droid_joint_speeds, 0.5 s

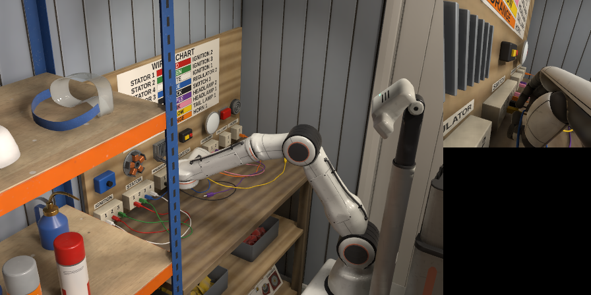R joints -14 27 93 -99 85 121, 754 -81 49, 48 -39 -79, -4 -91 42, 0, tips 24 52 152, 26 83 155, 9 61 103, -14 57 92, -30 56 83. Torso joints 277. Base. Camera -291 1284 1011, 50 -74 -45, -83 -56 1

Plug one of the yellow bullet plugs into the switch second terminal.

[0.00, 0.03, -0.05, 0.00, 0.00, -0.02, 0.98, -0.001, 0.002, 0.003, 0.000, 0.002, 0.003, 0.002, 0.000, -0.002, 0.000, 0.000, -0.002, -0.001, 0.001, -0.001, 0.000, 0.000, 0.000, 0.000]
